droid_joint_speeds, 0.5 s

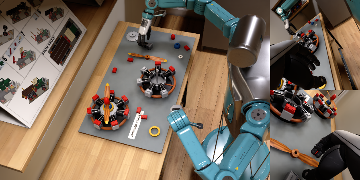R joints 98 65 -81 70 117 -73 -58, 571 -404 105, 0 1 -100, 50 86 1, 44, tips 15 17 124, 21 76 126, 4 76 126. L joints 86 58 -44 116 114 -89 -25, 418 203 214, 0 0 -100, -7 100 0, 28, tips 15 -25 125, 22 -68 126, 4 -68 126. Torso joints 211. Base. Camera 491 908 1427, 8 -59 -81, -100 -3 -7

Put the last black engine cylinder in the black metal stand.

[-0.11, -0.10, 0.04, -0.42, 0.06, -0.14, -0.39, 0.54, 0.000, 0.000, 0.000, 0.000, 0.000, 0.000, 0.000, 0.000, 0.000, 0.00, 0.00, 0.00, 0.00, 0.00, 0.00, 0.00, 0.70, 0.000, 0.000, 0.000, 0.000, 0.000, 0.000, 0.000, 0.000, 0.000, 0.000, 0.000, 0.000, 0.000]
